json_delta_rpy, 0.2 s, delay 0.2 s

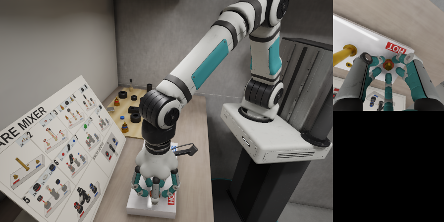R 522 295 53, 0 0 -100, 69 73 0, 38, tips 0 -27 147, 26 -9 146, 16 22 147, -16 22 147, -26 -8 146. Base. Camera 577 654 501, -17 -86 -48, -99 15 7

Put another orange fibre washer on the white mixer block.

{"arm": {"position": {"x": -3.5, "y": -16.3, "z": 43.1}, "rotation": {"roll": -0.1, "pitch": 0.0, "yaw": -2.7}, "grip": 0.23, "index": {"index_x": 0.0, "index_y": 0.9, "index_z": 0.2}}}
